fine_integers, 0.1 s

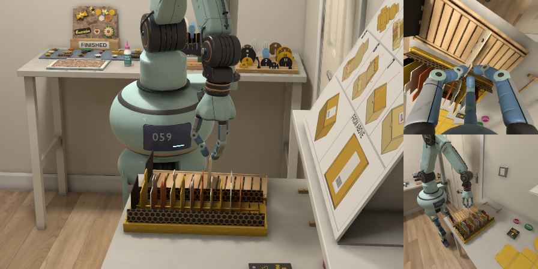R 449 70 118, -1 -7 -100, 26 96 -7, 14, tips 0 -15 147, 13 7 147, -13 7 147. Base. Camera 1928 -191 689, -93 15 -33, 15 99 1
44939,7019,11783,-4074,-31097,1054,1420,0,-1538,14662,1298,737,14696,-1311,730,14699,0,0,0

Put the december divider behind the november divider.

44913,6921,10583,-4058,-31011,1047,1376,0,-1597,14577,1291,724,14698,-1307,716,14702,4,2,0
